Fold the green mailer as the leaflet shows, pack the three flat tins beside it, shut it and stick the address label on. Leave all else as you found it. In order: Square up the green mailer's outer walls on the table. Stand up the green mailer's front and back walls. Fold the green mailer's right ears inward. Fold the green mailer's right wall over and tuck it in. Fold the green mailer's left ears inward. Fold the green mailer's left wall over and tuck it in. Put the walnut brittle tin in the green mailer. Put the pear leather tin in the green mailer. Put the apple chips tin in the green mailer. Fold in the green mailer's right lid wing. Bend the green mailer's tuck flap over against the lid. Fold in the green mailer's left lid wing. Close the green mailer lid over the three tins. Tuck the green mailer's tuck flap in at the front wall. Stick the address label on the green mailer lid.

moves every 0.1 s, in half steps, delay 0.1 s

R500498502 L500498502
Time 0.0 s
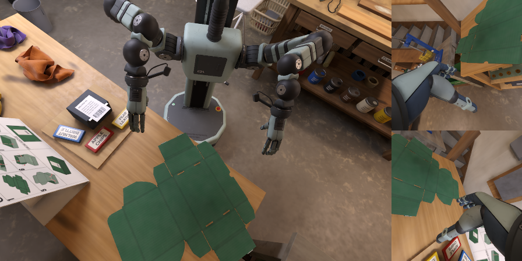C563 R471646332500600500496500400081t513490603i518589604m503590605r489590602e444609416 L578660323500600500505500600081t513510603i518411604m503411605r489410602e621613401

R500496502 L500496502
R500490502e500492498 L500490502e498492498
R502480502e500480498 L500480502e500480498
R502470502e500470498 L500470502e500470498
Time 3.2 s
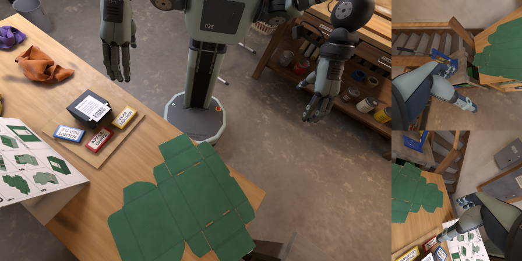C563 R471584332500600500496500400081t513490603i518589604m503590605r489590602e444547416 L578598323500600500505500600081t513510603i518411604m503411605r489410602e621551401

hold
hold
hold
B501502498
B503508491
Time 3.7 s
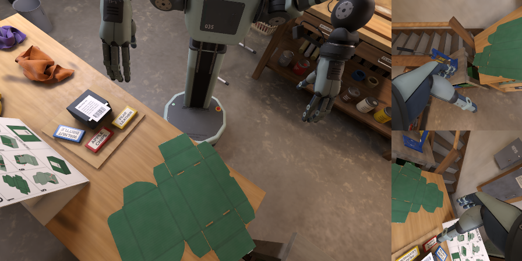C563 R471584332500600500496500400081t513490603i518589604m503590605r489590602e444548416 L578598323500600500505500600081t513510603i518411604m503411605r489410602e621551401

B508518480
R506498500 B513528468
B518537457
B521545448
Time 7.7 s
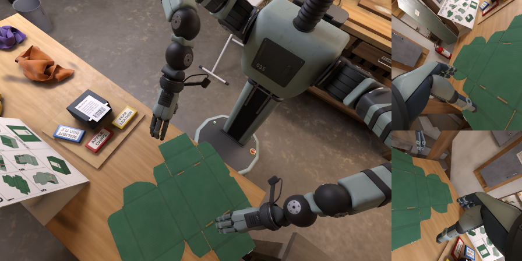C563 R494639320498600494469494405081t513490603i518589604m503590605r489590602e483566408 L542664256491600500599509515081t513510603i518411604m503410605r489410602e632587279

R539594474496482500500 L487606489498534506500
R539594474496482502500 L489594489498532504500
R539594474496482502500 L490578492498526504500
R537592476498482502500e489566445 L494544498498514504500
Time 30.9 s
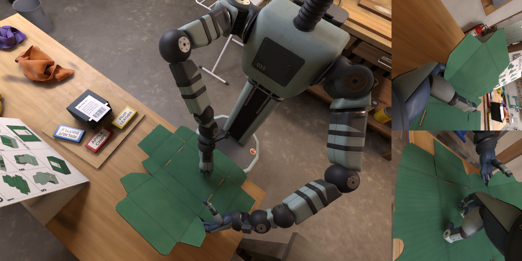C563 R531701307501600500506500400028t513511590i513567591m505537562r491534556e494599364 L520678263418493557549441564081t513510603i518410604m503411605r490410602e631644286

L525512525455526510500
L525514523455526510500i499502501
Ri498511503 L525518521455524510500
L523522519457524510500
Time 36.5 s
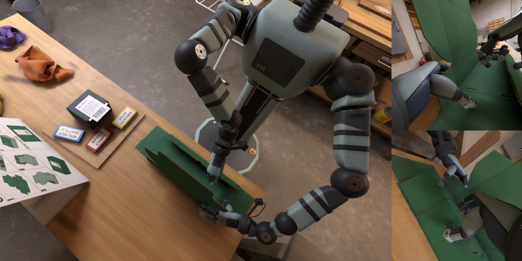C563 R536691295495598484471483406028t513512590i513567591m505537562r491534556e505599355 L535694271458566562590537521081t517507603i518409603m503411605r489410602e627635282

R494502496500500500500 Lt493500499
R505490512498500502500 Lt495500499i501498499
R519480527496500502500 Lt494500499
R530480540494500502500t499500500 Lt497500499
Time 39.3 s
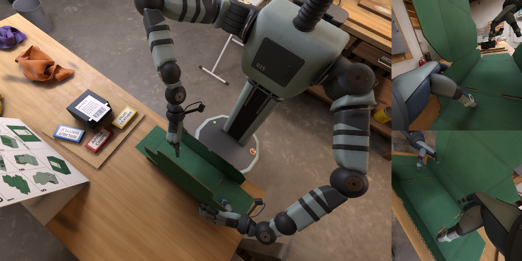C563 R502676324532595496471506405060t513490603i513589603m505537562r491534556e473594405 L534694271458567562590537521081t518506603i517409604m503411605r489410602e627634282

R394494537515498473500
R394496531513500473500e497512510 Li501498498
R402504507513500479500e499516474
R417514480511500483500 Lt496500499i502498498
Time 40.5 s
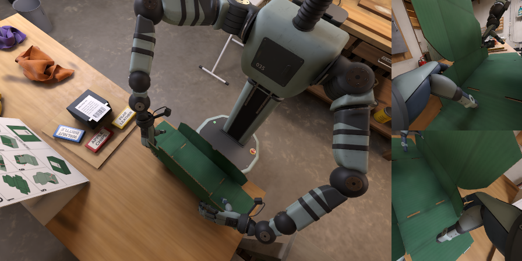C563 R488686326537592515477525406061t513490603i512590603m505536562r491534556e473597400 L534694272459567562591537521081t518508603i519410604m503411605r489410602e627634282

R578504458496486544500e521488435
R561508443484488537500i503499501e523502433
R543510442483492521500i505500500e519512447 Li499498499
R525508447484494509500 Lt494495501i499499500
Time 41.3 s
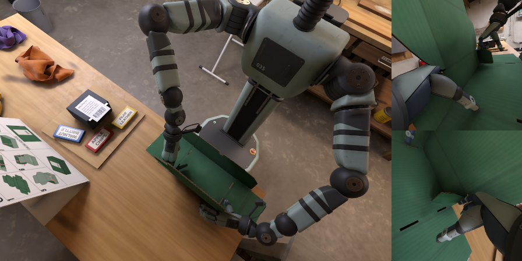C563 R498688313510599506477509403061t513490603i511590603m505537562r491534556e478597387 L535694271459566562591536521081t519513601i517410604m503411605r489410602e627634282

R491488560517500485500i508498501
R475486561519502477500i505495502
R462476548513504473500i500497502
R458464534507506472500i496500500
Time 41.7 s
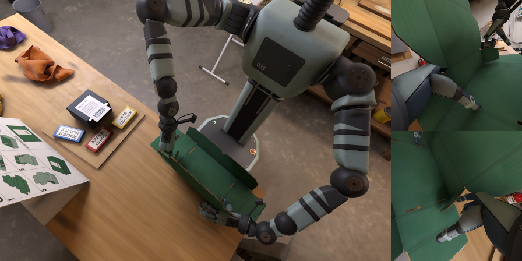C563 R495684324524595517478523405060t513490603i518588604m505537562r491534556e475593396 L535694272459567562591536521081t519511602i517415605m503411605r489410602e627634282

R467448518503506480500i495501500
R482442509501504488500
R492460504i498501500
R498486502500500498500
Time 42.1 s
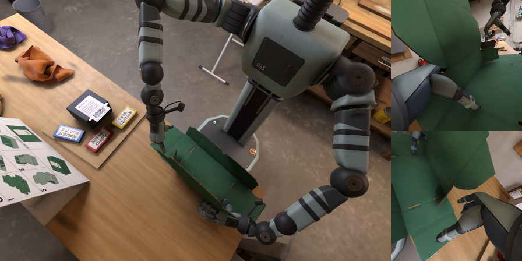C563 R490674327535592517477526406061t513490603i513589604m505537562r491534556e474589403 L535694272459567562591536521081t519511602i517415605m503411605r489410602e627634282

hold
R500500500
hold
R513500519500492502500
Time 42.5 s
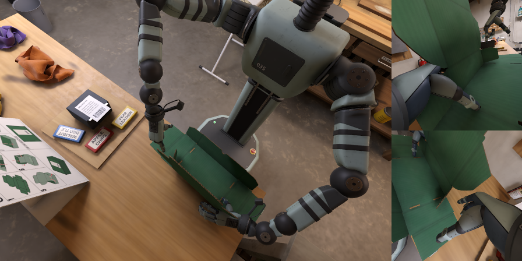C563 R490674327535592517478526406060t513490603i513588604m505537562r491534556e474589403 L535694272459567562591536521081t519511602i517415605m503411605r489410602e626634282

R534504548504480506500e497498522
R550508573506468508500e494498536
R562508587505462510500
R565508591505460510500
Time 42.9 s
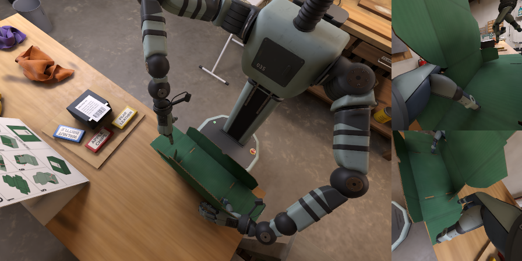C563 R498675338527593524492527404060t513490603i513588604m505537562r491534556e474589408 L535694272459567562591536521081t519511602i517414605m503411605r489410602e627634282

R565510593507460512500
R565512591507460512500
R566516589507460510500
R549534561506470506500e497516490
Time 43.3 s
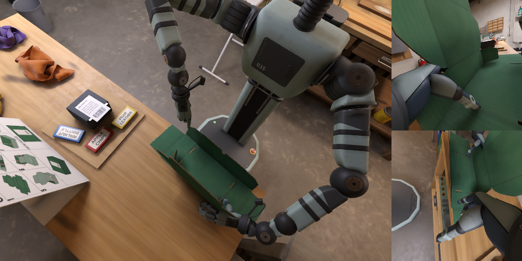C563 R511678358510594534518532407060t513490603i513588604m505537562r491534556e474587414 L535694272459567562591536521081t519511602i517414605m503411605r489410602e626634282

R523558517502484504500e494538468
R493550476
R467512446
R464480428
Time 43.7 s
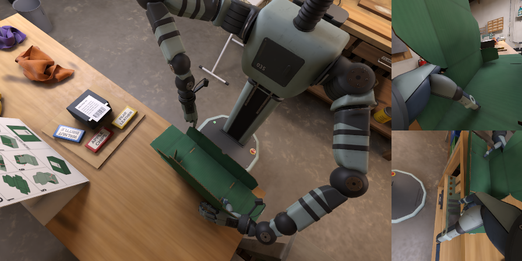C563 R514687359504593536527534410060t513490603i513588604m505537562r491534556e473591410 L535694272459567562591536521081t519511602i517414605m503411605r489410602e626634282

R476470419500500500500
R504474418
R532482422
R557494439i500504499
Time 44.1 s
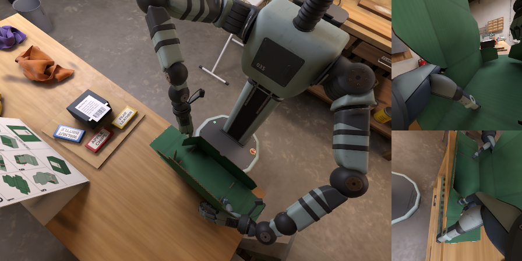C563 R511682343504593537527535410060t513490603i513587605m505537562r491534556e476588399 L535694272459567562591536521081t519511602i517414605m503411605r489410602e627634282

R572504460e523510435
R567508479
R546504494i500504499
R510486501
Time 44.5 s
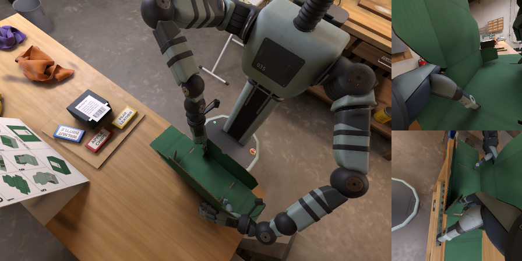C563 R524682335504593537527535410061t513490603i513589604m505537562r491534556e481588385 L535694272459567562591536521081t520510602i517413605m503411605r489410602e627634282

R474460503
R454442506
R455438510i501500500
R469454510i501499500
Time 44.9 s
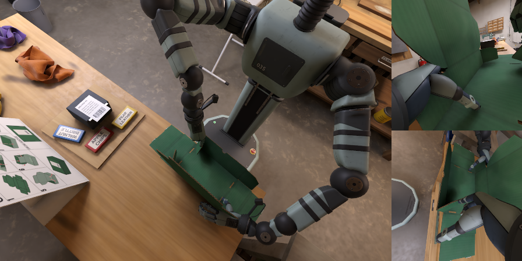C563 R519674335504593536527534410061t513490603i512590603m505537562r491534556e481584388 L535694272459567562591536521081t520510602i517413605m503411605r489410602e627634282

R488478505
R498494502i500501500
hold
hold
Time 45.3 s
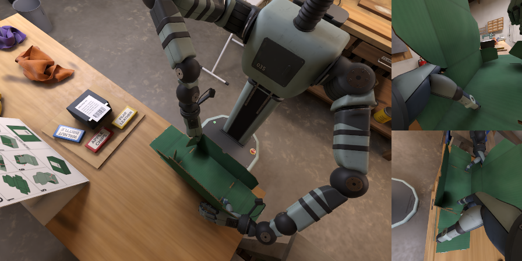C563 R517669336504593537527534410060t513490603i513588604m505537562r491534556e480580393 L535694272459567562591537521081t520510602i517413605m503411605r489410602e627634282

R496502502498500500500i499500500
R478508501488496497500t499503501i499496501
R458516500478490497500t500507501i500493501
R444522499472486497500t500509499i500490497
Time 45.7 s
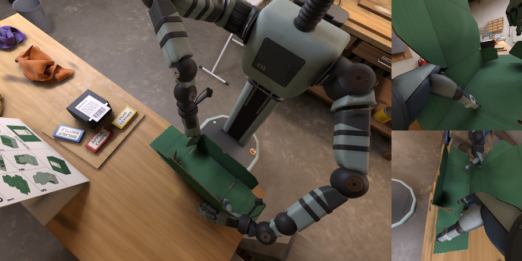C563 R512671335504596529530527409056t513492604i512585605m505537562r491534556e478583398 L535694272459567562591537521081t520510602i517413605m503411605r489410602e627634282

R436526499468484496500t500511494i500490492
R436528497466484496500t500511489i500490488
R436528497464484496500t500511487i500491489e479556565
R438530501466484494500t500507496i500498500
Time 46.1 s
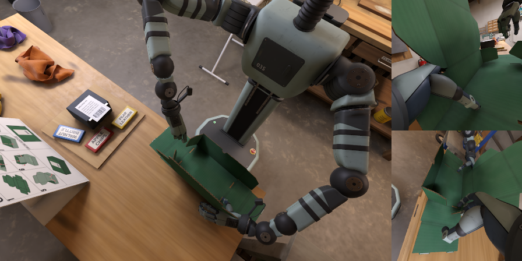C563 R499677334504600506541503409034t513507595i513571594m505537562r491534556e472592411 L535694272459567562591536521081t520510602i517413605m503411605r489410602e627634282

R442532505468482492500t500512498i501489497m500500498r500500498
R451538510470478490500t499500498i500499498m499500500r501500500
R461542514474474491500t500501499i500499500m499500500r501500500
R471546519479472489500t500496498i500504499m500500501r500500501
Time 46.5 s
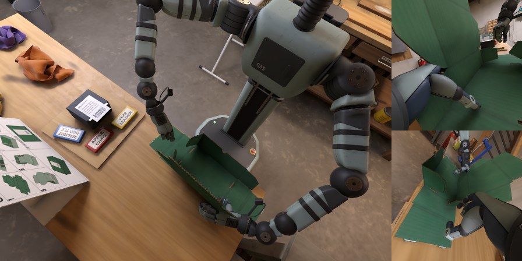C563 R490683334511599488552484416025t513513593i513565592m505537562r492534555e471600418 L535694272459567562591536521081t519510602i517413605m503411605r489410602e627634282

R477546521481470487500t500499498
R483546523483470489500
R487544521486476491500i500500499
R495536514492486494500
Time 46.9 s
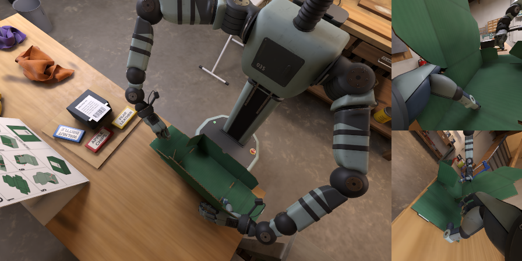C563 R485693338522595478567469432029t513511591i513568592m505537562r492534555e471608416 L535694272459567562591536521081t519510602i517412605m503411605r489410602e627634282

R500526506496494496500
R502520500
R502518500
R500510500
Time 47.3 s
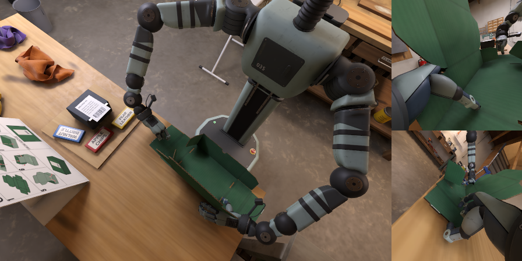C563 R485699339526594476569465436028t513511590i513568592m505537562r492534555e471614413 L535694272459567562591536521081t519510602i517412605m503411605r489410602e627634282

hold
hold
hold
R504506496
R506504490t500498501 L500510502
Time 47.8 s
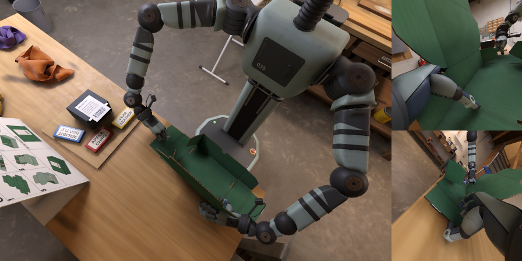C563 R485699339525594476569466436028t513512590i513568592m505537562r492534555e471614413 L535694272459567562591537521081t519510602i517412605m503411605r489410602e626634282

R509504488
R507504488
Rt499499500
R504504496
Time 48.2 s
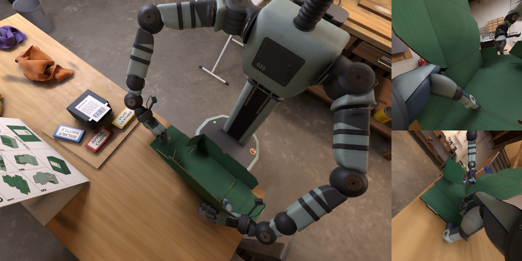C563 R485698337525594476569466436029t514510591i513568592m505537562r492534556e471614411 L535694272459567562591536521081t520510602i517412605m503411605r489410602e626635282

R504500498t498500500
R504496498
R504496498
R504496498
Rt499502499
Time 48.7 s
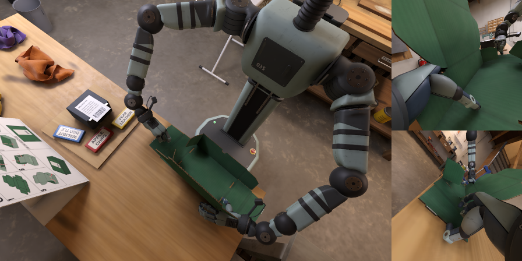C563 R486698337525594477569466436030t513509591i513568592m505537562r492534556e471614411 L535694272459567562591536521081t520511602i517412605m503411605r489410602e626634282

Rt499502499
hold
R506496496500498500500t499502499
R508496494
Rt499503499
R510494493
hold
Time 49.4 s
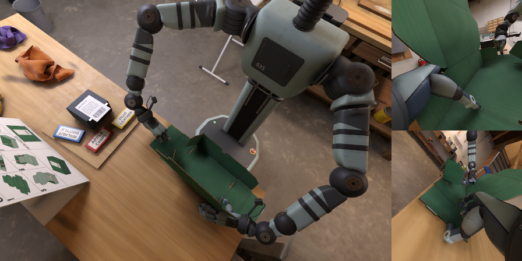C563 R486698337525594477569466436030t513510591i513568592m505537562r492534556e471614411 L535694272459567562591536521081t520511602i517412605m503411605r489410602e626634282

hold
Rt500504499
Rt500504498
hold
R508494494t499504498
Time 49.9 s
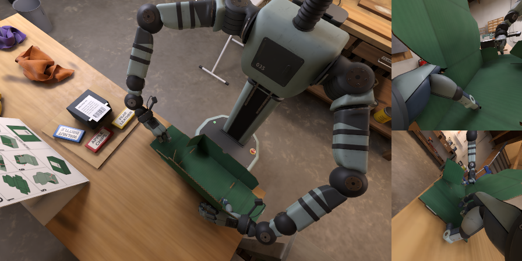C563 R486698337525594477569466436029t513510591i513568592m505537562r492534556e471613411 L535694271459567562591536521081t519510602i517412605m503411605r489410602e626635282

R510490495t499504498 L502510506
R510486493 L502512506
R512484493t499504498
R512484491
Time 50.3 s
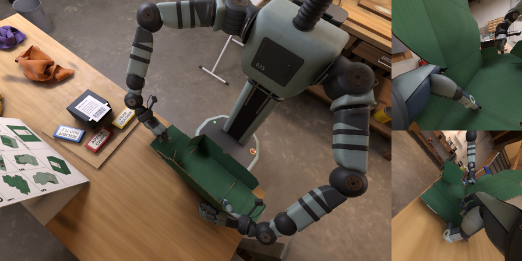C563 R486696337525594477569466436029t513511591i513568592m505537562r492534556e471612412 L535694271459567562591536521081t519510602i517412605m503411605r489410602e626634282

R514484491500498500500t498504498
R515486489
R515486489
R515486487
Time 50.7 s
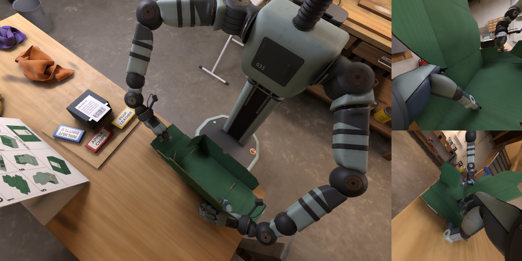C563 R487694336525594477569466436028t513511590i513568592m505537562r492534556e471610412 L535694271459567562591536521081t519510602i517412605m503411605r489410602e626634282

R517486487
R517486487
R517488487
R519488487
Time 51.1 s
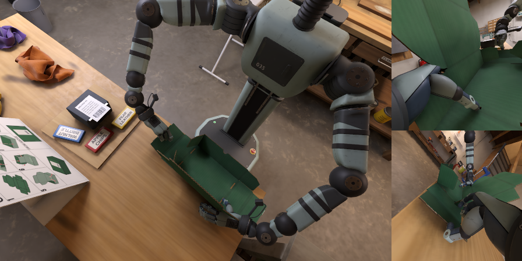C563 R488691335525594477569466436028t513511590i513568592m505537562r492534556e471609412 L535694271459567562591536521081t519511602i517412605m503411605r489410602e626634282

R521486485
R523484483
R527484481
R529484477e500504492
